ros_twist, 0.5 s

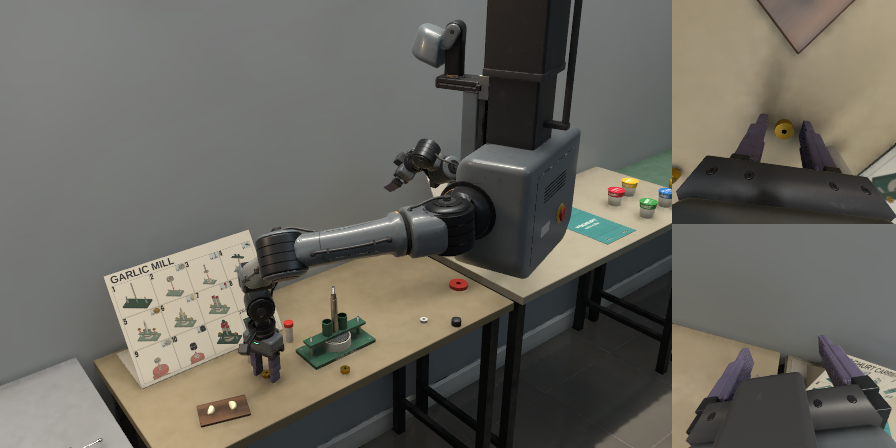R 514 -337 1140, 71 -40 -58, -3 -84 54, 94. L 487 353 834, 0 0 -100, 100 3 0, 46. Base. Camera -520 1369 1919, 54 -72 -43, -81 -58 -4

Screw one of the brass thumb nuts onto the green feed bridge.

right_twist: {linear: {x: 0.000, y: 0.000, z: 0.000}, angular: {x: 0.00, y: 0.00, z: 0.00}}
right_gripper: {position: 0.094}
left_twist: {linear: {x: 0.000, y: 0.000, z: -0.001}, angular: {x: 0.00, y: 0.00, z: 0.00}}
left_gripper: {position: 0.000}
cmd_vel: {linear: {x: 0.000, y: 0.000}, angular: {z: 0.000}}
